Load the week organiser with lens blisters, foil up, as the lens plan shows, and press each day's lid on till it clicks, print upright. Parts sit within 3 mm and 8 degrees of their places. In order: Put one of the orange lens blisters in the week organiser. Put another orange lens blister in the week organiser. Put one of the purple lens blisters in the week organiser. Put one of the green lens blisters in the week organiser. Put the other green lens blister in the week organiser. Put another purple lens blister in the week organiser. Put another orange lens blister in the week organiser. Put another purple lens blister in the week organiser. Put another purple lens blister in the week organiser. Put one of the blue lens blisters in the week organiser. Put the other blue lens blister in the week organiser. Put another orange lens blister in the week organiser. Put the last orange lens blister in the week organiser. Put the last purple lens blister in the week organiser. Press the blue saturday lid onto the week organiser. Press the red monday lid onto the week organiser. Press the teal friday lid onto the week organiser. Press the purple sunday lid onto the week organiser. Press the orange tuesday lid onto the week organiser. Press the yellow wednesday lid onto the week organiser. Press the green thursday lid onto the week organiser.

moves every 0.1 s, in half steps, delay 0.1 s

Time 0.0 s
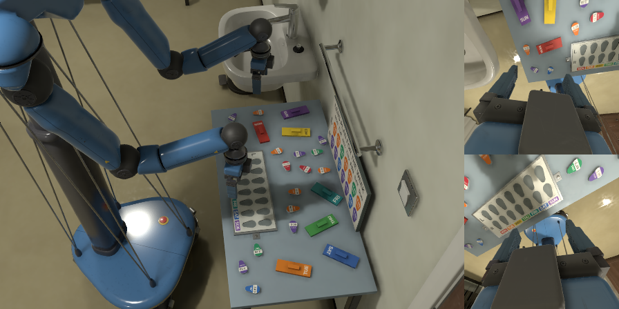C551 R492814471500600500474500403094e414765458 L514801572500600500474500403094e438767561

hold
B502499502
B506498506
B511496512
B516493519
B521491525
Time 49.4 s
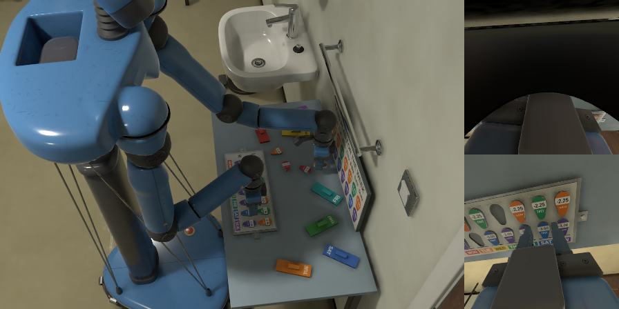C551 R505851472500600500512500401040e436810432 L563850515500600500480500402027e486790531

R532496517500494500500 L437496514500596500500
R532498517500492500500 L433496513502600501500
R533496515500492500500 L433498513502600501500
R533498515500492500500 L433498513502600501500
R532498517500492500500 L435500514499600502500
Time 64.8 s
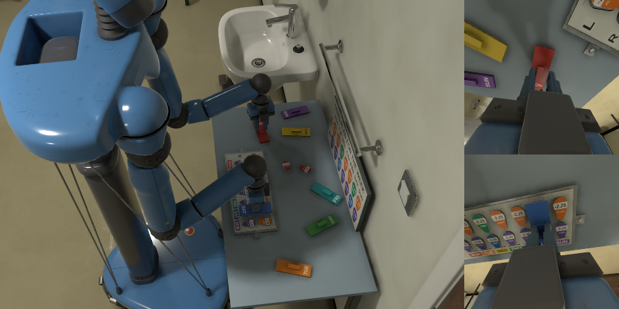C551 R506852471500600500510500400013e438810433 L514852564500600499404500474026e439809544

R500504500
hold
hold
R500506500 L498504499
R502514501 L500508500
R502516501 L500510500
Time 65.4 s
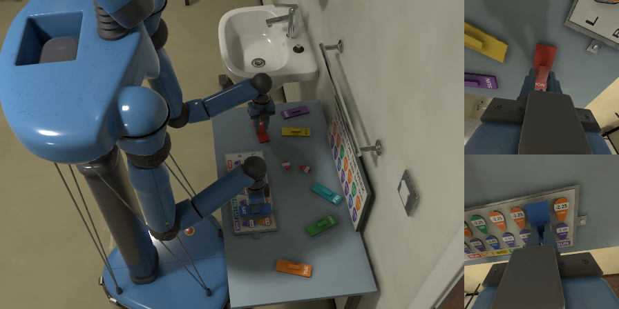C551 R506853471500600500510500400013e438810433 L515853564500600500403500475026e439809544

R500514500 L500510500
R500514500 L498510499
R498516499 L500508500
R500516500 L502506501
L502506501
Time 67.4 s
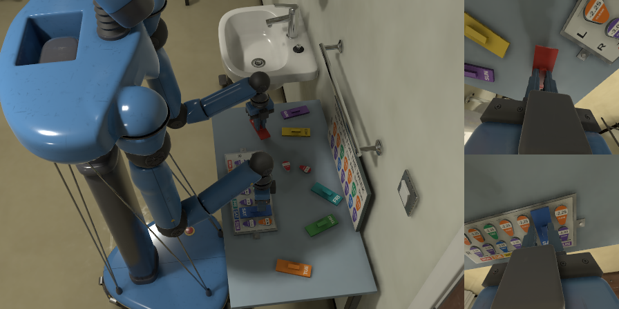C551 R516848474500600500499500400026e450809439 L512847557501600500413501451013e435810543

R608494530501538498500 L472498421497416501500
R610496531500540500500 L469500418498412499500
R610498531500540500500 L469502418498412499500
R610500531501540498500 L472508423497418501500
R610504531501540498500 L474514432497428501500
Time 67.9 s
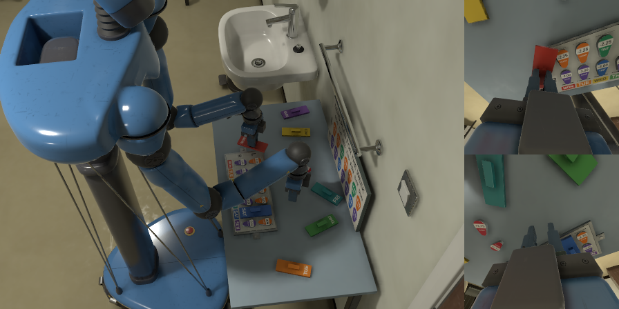C551 R542848481499600500466499406026e472803449 L505846537501600501467501406013e428810542

R603510528501536498500 L482516451499448502500
R589514525501532498500 L489518468499466502500
R565518520501524498500 L495520485498484499500
R540520513501514498500 L498518495498496499500
R519514505499506497500 L498510499
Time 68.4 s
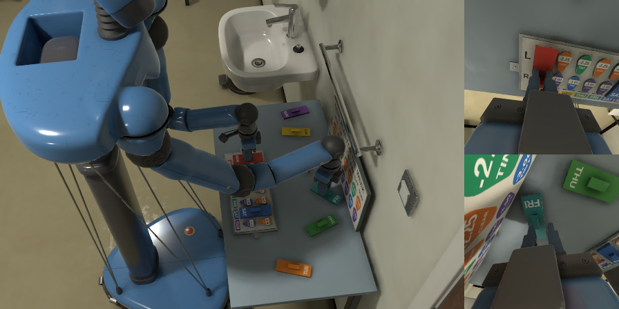C551 R568851489499600500439499421026e495789457 L501851526500600500510500400013e425810543

hold
R500502500501500498500
R498502499
L500502500
R500504500 L500508500
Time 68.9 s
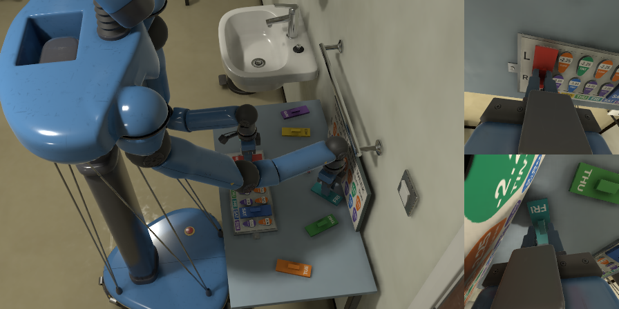C551 R570853489500600500437500423026e497787458 L501852526500600500510500400013e424810543

R499508502 L500512500
R497510501 L500514500
R498510499 L499516502
R500508500 L500514500
R500508500 L500516500
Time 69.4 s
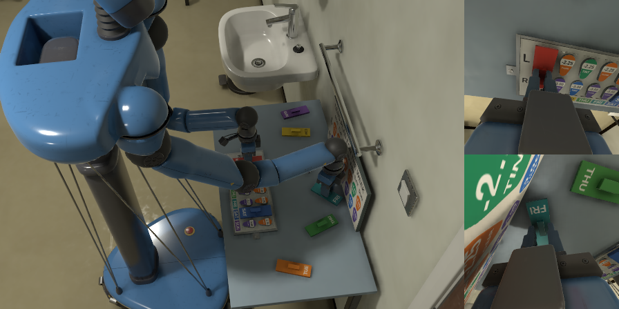C551 R570855489500600500437500423026e497787458 L501855526500600500510500400013e424810543

R500508500
R502508501
R504508501 L500508500
R504506501500502500482 L500502500500500500510
L500500500500500500509
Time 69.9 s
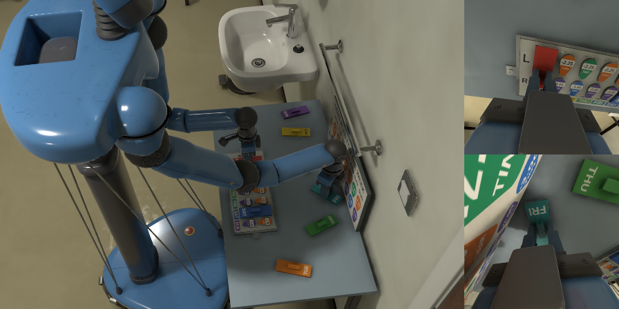C551 R570857489500600500437500423026e497786459 L501855526500600500510500400013e424810543

hold
R498500499
hold
L500500500
R500498500 L500498500
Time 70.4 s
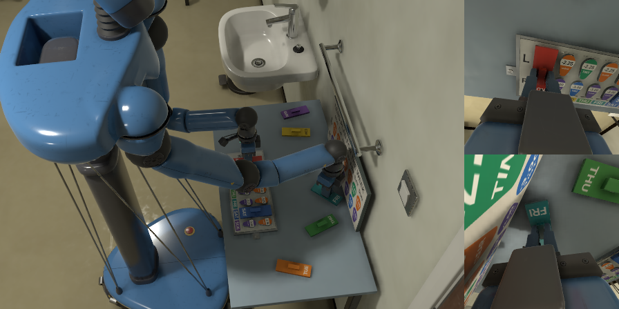C551 R570857489500600500436500423013e497786458 L501855526500600500510500400022e424810543

R500486500 L500486500
R498472499500496500504 L501474503500500500504
R492460499500486500500 L504474506
R484456498500472500500 L510478514500498500500
R471468498500450500500 L520484527
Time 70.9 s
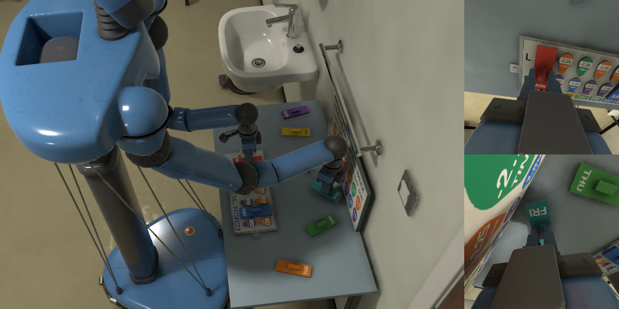C551 R569850489500600500442500419013e496788458 L502851527500600500510500400026e425810543

R458484497499428502500 L529490537500496500500
R448492495499412502500 L534494545500496500500
R445494494500404500500 L537496548500496500500
R443498493500400500500 L541496550502494501500
R441498492499398502500 L540496552502494501500
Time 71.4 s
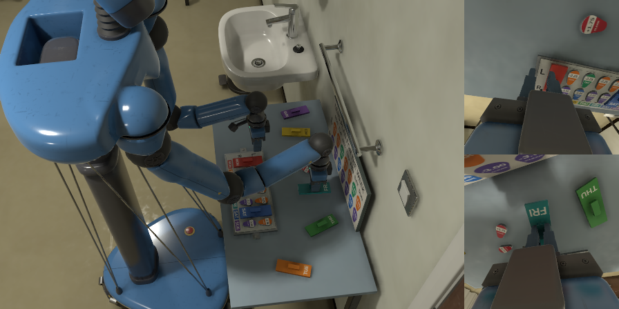C551 R556846488501600500514500401013e485796455 L510848538500600499514499401026e432810542

R443498493499398502500 L540496552500496500500
R443498493500398500500 L540496552501496498500
R442498495500400500500 L540496552501494498500
R442500495500400500500 L538498551
R443500493498398499500 L538500551502496501500
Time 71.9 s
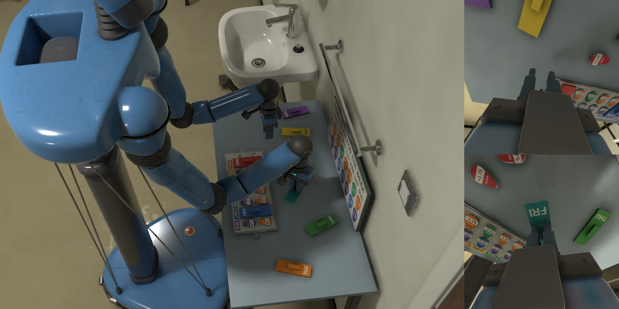C551 R540846486500600501589500455013e472803450 L522848552500600499519499402026e443809543

R443500493498398499500 L538500551502494501500
R443502493499398502500 L540498552
R443502493499398502500 L541500550501496498500
R443502493500400500500 L541500550501494498500
R443504493500400500500 L538500551500494500500
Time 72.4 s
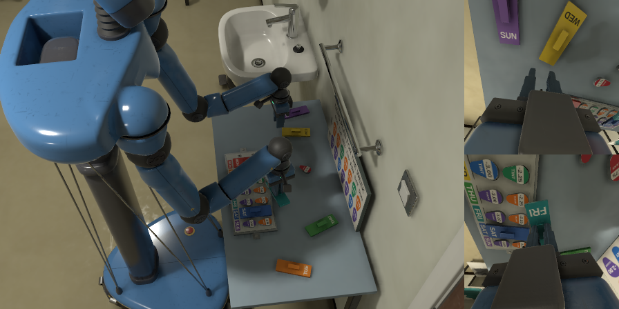C551 R523846484500600500583500556013e456808444 L534848568500600500523500403026e458805549

R442504495500398500500 L538500551500496500500
R443504493499400502500 L540502552503496499500
R447508493499408502500 L540504552503494499500
R455512496500418500500 L539504549500494500500
R467512498500440500500 L536508546500496500500
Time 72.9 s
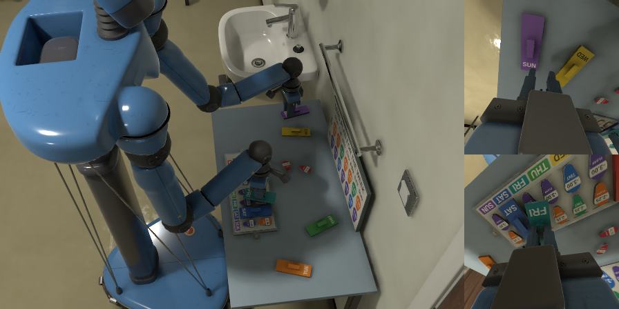C551 R509848482500600500515500599013e447810439 L543849581500600500528500404026e467801554

R480512497500462500500 L532514540501498498500
R490516498502482501500 L525518531501498498500
R496518500 L514514518
R500512500500500500500 L505508508
hold
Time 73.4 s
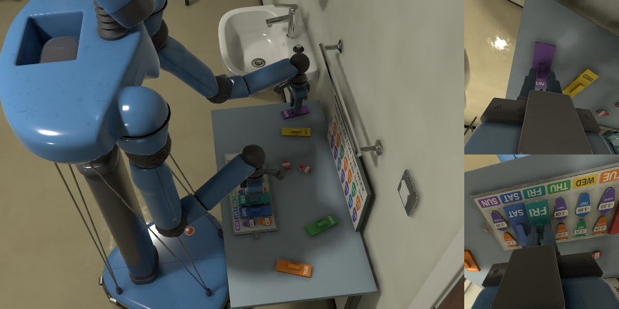C551 R505852482500600500490500600013e442810435 L550853589500600500529500404026e475796560

L500500500500498500500
hold
hold
R500506500 L500504500
R498514499 L500508500
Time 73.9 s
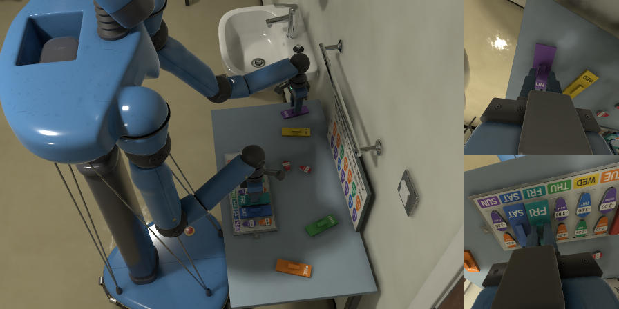C551 R505852482500600500490500600013e442810435 L550853589500600500530500405026e476795560

R498516499 L500508500
R498516499 L500508500
R500514500 L500508500
R500518500 L500508500
L500508500
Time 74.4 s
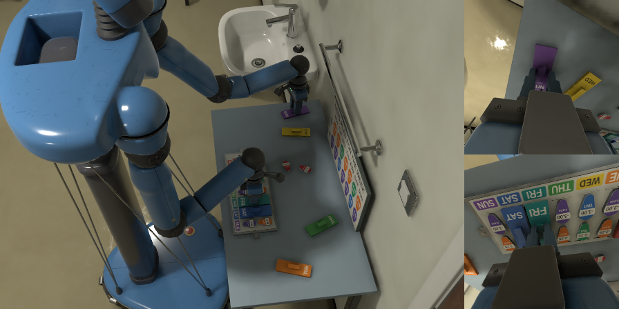C551 R505855482500600500490500600013e442810435 L550855589500600500530500405026e476795560

L502508501
R500508500 L502508501
R500502500500500500510 L502508501500502500482
R500502500500500500509
hold
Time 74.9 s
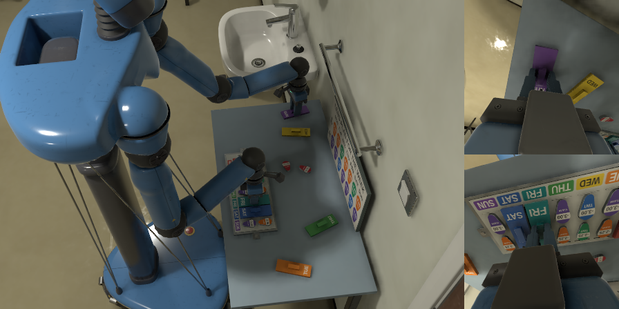C551 R505855482500600500490500600013e442810435 L550857589500600500529500404019e476796560

hold
hold
R500500500
R500498500 L500496500
R500486500 L500486500500500500504
R500474500500500500504 L499472497
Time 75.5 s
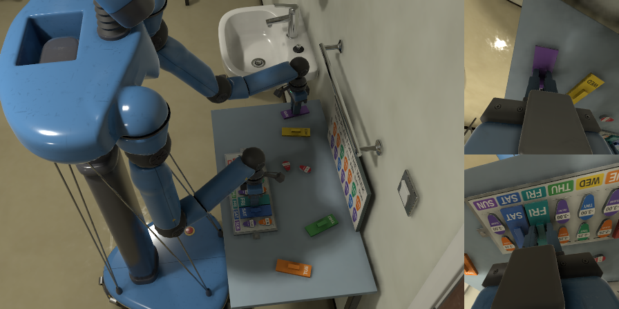C551 R505855482500600500490500600022e442810435 L550857589500600500529500404013e476796560

R502472494500510500500 L495458485
R506478485500522500500 L489454468
R513484473500540500500 L482468442500502500500
R517490461500558500500 L472486417500504500500
R520494454500572500500 L466494397500506500500
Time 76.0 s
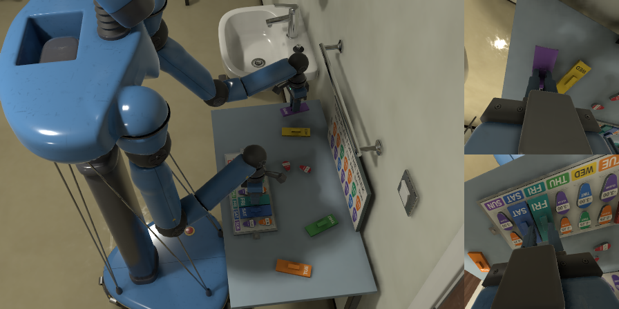C551 R507849479500600500507500600026e442810435 L548848582500600500529500404013e472798556

R523496451500578500500 L464494388499506502500
R524496449500580500500 L460496384499504502500
R524496449498580499500 L460498384499504502500
R524496449497582501500 L460498384497506501500
R524498449500582500500 L462498385498506499500
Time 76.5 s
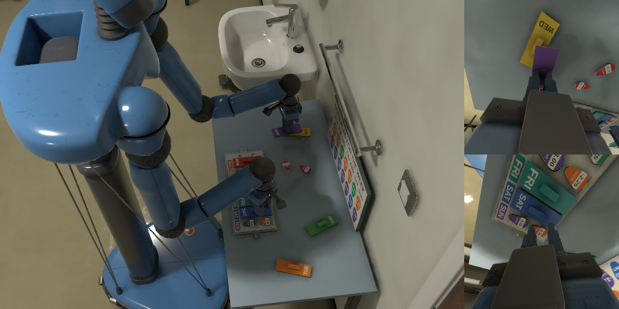C551 R513848465500600500572500569026e442810435 L538846552500600501524501403013e460805545

R524498449500580500500 L462500385500504500500
R524498449498580499500 L460500384499504502500
R526498450498580499500 L461500383497506501500
R526500450500580500500 L462502385497506501500
R524500449500582500500 L462502385498506499500
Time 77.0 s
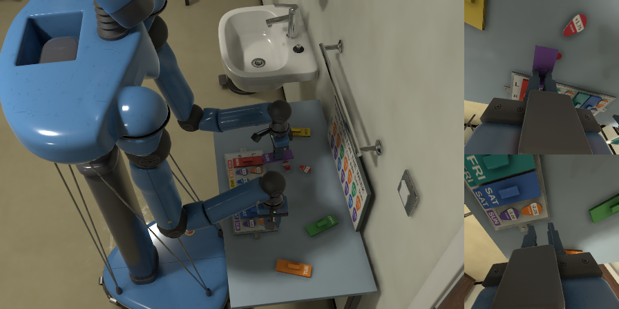C551 R520847451500600500600500499026e444810435 L527846521500600501519501402013e452807537

R524500449498582499500 L463502383
R524502449498580499500 L463502383499504502500
R524502449500580500500 L463504383499506502500
R524502449500580500500 L463504383498506499500
R524502447500580500500 L463506383498506499500
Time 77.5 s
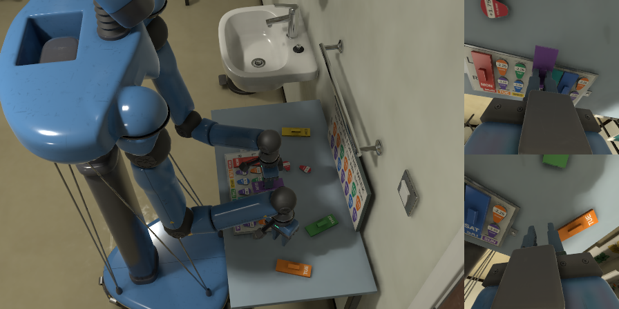C551 R527848436500600500565500424026e450809435 L516847486500600501514501401013e451806527

R524504449500580500500 L466506393
R523504451498580499500 L470508405499504502500
R522508455497574501500 L478512429
R520512458500566500500 L487514455498502499500
R514516469500548500500 L493516478
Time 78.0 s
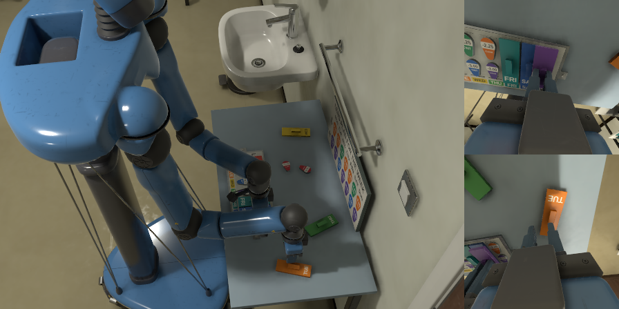C551 R534850422500600500497500400026e457808432 L508849462500600501510501401013e453804518

R509516482500530500500 L498516493
R505510493498514499500 L499512502
hold
R498500499500500500500
hold
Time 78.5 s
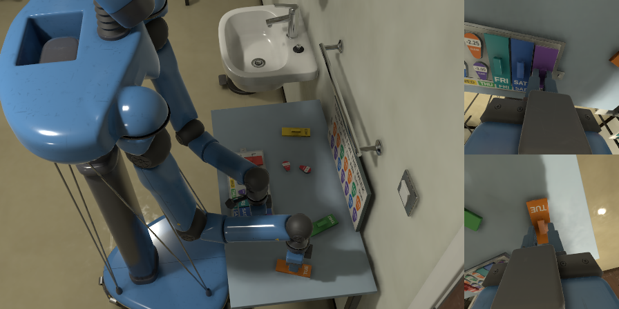C551 R535853419500600500477500403026e458808432 L507852460500600500510500401013e453804518

R500500500 L500500500
R499504502 L501506498
R499508502 L503514499
R500510500 L502516501
R500510500 L500516500
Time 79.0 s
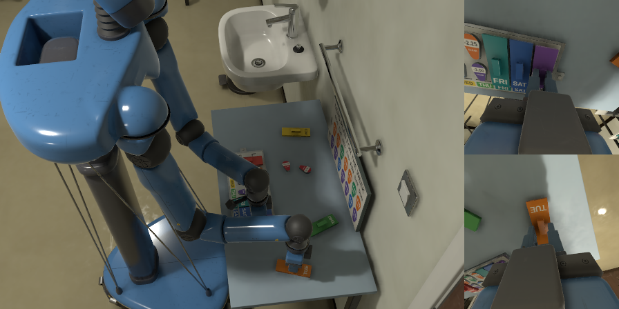C551 R535854419500600500477500403026e458808432 L508854460500600500510500401013e453804518

R500508500 L500514500
R500508500 L500516500
R501508498 L500516500
R501508498
R503508499 L500508500
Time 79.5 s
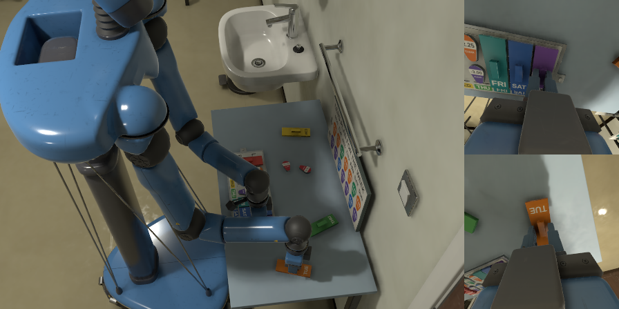C551 R535856419500600500477500403026e457808432 L508855460500600500510500401013e453803518

R503506499500500500482 L500502500500500500510
L500500500500500500509
R500500500
hold
hold
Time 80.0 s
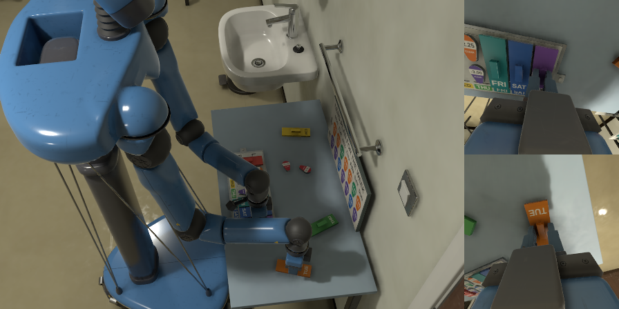C551 R535857419500600500477500403026e457808432 L508855460500600500510500401017e453804518

hold
R500498500 L500498500
R500486500 L500486500
R499472502500498500500 L499474502500500500504
R495458513500488500504 L504472512
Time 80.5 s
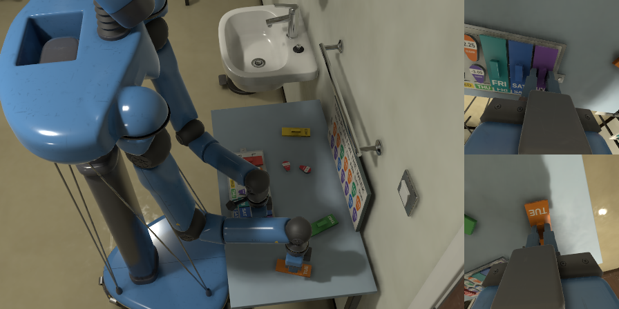C551 R535856419500600500477500403013e457808432 L508854460500600500510500401022e453804518

R490452526500474500500 L510478525
R483466549500450500500 L519484546500502500500
R477486571500428500500 L526490568500504500500
R470494585500414500500 L531494582500504500500
R468494590502406501500 L535496588500504500500
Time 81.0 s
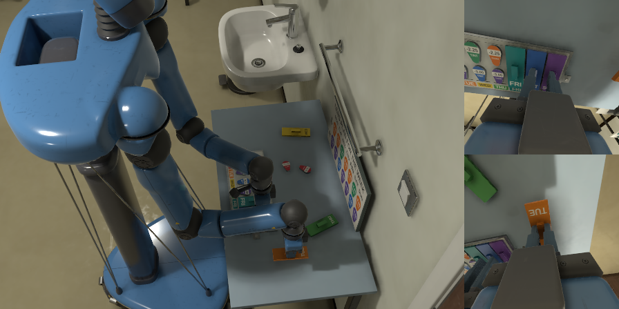C551 R532847429500600500514500401013e454809434 L512849470500600500509500400026e453805522

R466496594501402503500 L536496591502504501500
R468496595500402500500 L536496591502504501500
R468498595502402501500 L536498591500504500500
R468498595502402501500 L536498591501506498500
R468498595502402501500 L538498591
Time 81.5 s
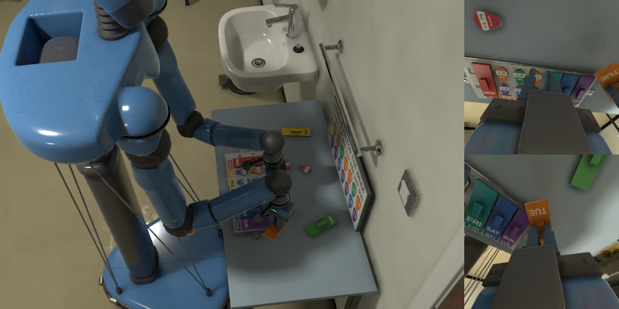C551 R523846455500600500587500451013e448810436 L521848494500600499505499400026e452806531

R466500594502402501500 L536498591502504501500
R468502595502400501500 L537500589502504501500
R468502595500400500500 L539500590501504498500
R468502595500402500500 L538500591501504498500
R468504597502402501500 L536502591502504501500
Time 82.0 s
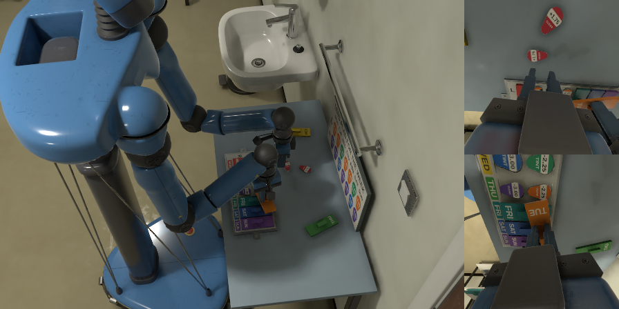C551 R514846480500600499591500542013e449809440 L532847519500600499500499400026e455806536

R468504597502402501500 L536502591502504501500
R469504593502402501500 L538502591501504498500
R473506588502410501500 L536504591501504498500
R475508578502422501500 L535504588503504499500
R481512557502442501500 L533508581502504501500
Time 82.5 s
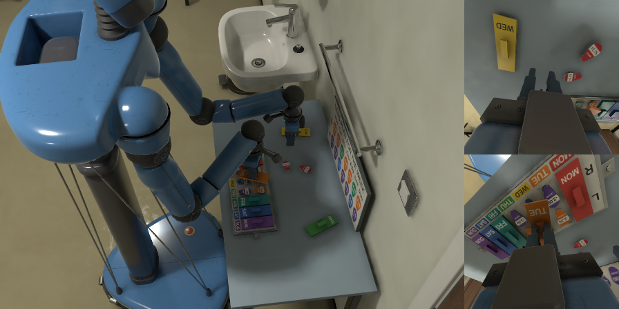C551 R504848508500600500514500599013e454808450 L543849547500600499496499400026e465803544

R488514536500462500500 L530512573500504500500
R496518516500482500500 L522516553
R500516504 L513518533
R500510500 L505512515
hold
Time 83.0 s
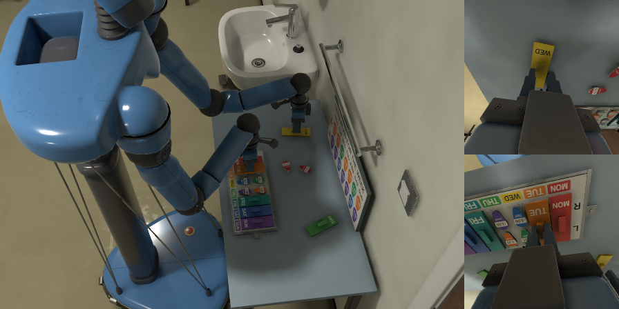C551 R502852515500600500490500599013e454807452 L548852562500600499494499400026e470800549

hold
R500500500
R500502500
R500508500 L500504500500502500500
R501512498 L500508500
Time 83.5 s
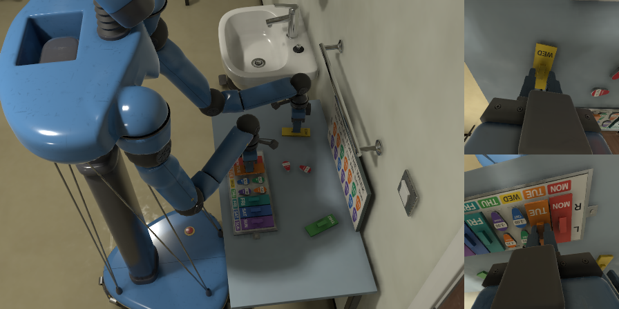C551 R502853515500600500490500600013e454807452 L549853563500600500494500400026e470800549

R501514498 L501508498
R500516500 L501508498
R500516500 L500508500
R500516500 L500508500
R500516500 L500508500
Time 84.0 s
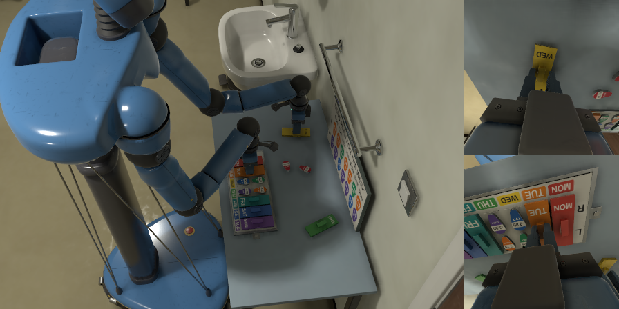C551 R502855515500600500490500600013e454807452 L549855562500600500493500400026e470800549

L502508501
R500508500 L502508501
R500502500500500500510 L502506501500500500482
R500500500500498500509
L500500500
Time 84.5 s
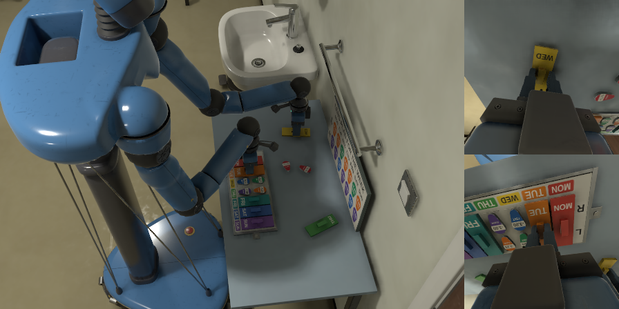C551 R502855515500600500490500600015e454807452 L549857562500600500493500400025e470800549

hold
R498500499
hold
R500498500 L500498500
R500486500 L500486500500500500504
R501474498500502500504 L498472499500502500500
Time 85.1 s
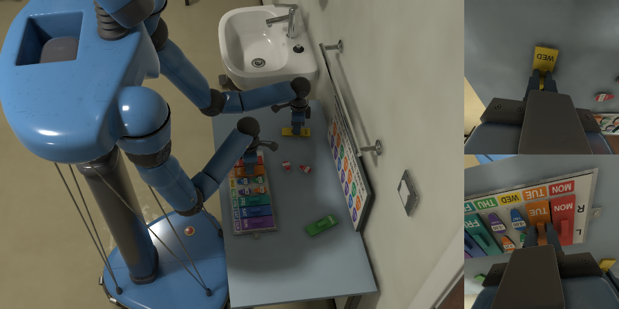C551 R502855515500600500489500599022e454807452 L549857562500600500493500400013e470800549

R507472492500510500500 L492458493500512500500
R516476485500522500500 L486452482500526500500
R530484473500540500500 L474466467500548500500
R542490458500556500500 L463486452502568501500
R551494449500568500500 L456494442502582501500
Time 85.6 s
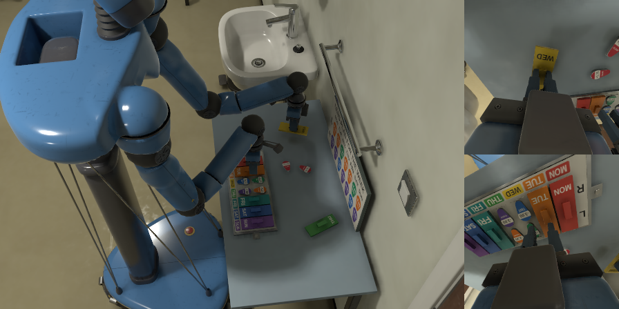C551 R507849510500600500513500599026e455807451 L544847557500600500466500406013e467802547

R555494446500576500500 L451496437499590502500
R557494445500578500500 L449496436499594502500
R560496444498578499500 L449496436500594500500
R558498443498578499500 L449498436498594499500
R558498443500578500500 L448500435499594502500
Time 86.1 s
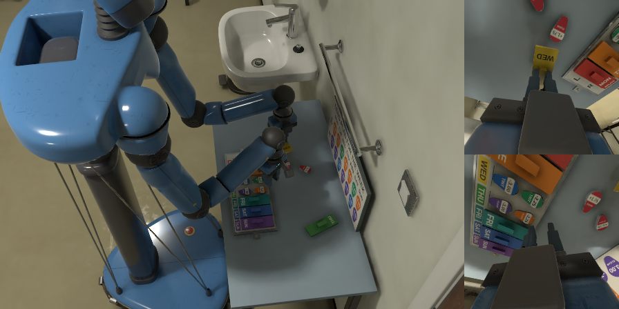C551 R523848495500600500575500566026e460807449 L531846540501600501406501465013e455806542

R558498443500578500500 L448500435499596502500
R557498445498578499500 L449502436500594500500
R557500445498578499500 L449502436500594500500
R557502445498578499500 L449502436499594502500
R558502443500578500500 L449504436497596501500
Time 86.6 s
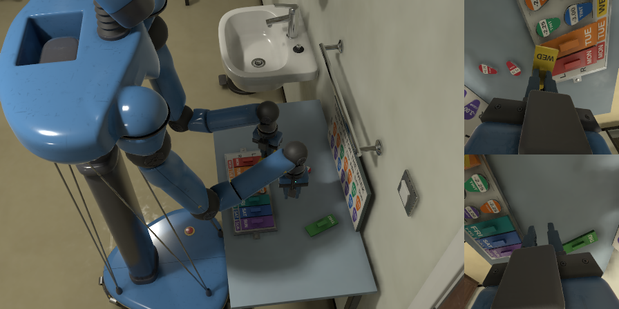C551 R539848479500600500600500497026e467805447 L517846522500600501415500553013e443809539

R560502444501578498500 L451506437498594499500
R560504444498578499500 L454508440500586500500
R557504445498576499500 L460510448499574502500
R553508450500572500500 L469512463497556501500
R545512455500564500500 L481514476498536499500
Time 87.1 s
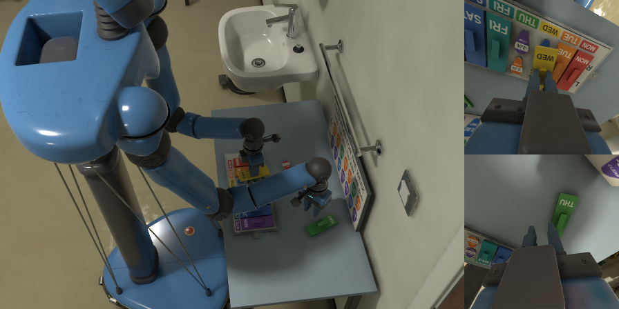C551 R555849464500600500572500430026e478802445 L505848506500600500478500598013e436810539

R534516468499546497500 L492518488500516500500
R520518480499528497500 L497518497500504500500
R509512488500514500500 L499510502
R503504497 L499502502
hold
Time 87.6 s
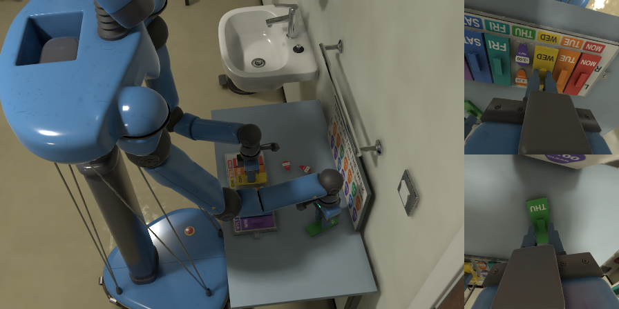C551 R562853457500600500546500411026e483799443 L503852504500600500490500599013e434810540

hold
hold
hold
R500502500 L500508500
R500506500 L500516500
R500510500 L498516499
